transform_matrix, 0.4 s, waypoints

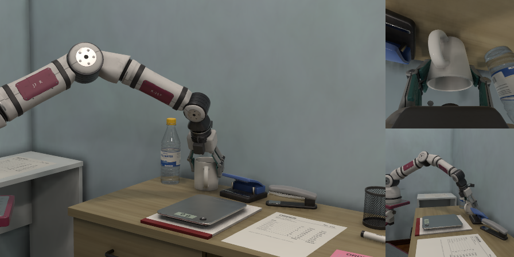R 507 -719 826, 43 -25 -87, 51 86 0, 78. Camera -1335 -274 1291, 96 -21 -17, -21 -98 2
matrix: -0.748 0.507 0.428 0.507 0.442 0.862 -0.249 -0.719 -0.495 0.003 -0.869 0.826; gripper: 0.078

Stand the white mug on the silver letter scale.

matrix: -0.747 0.507 0.430 0.499 0.442 0.862 -0.248 -0.715 -0.497 0.005 -0.868 0.859; gripper: 0.050
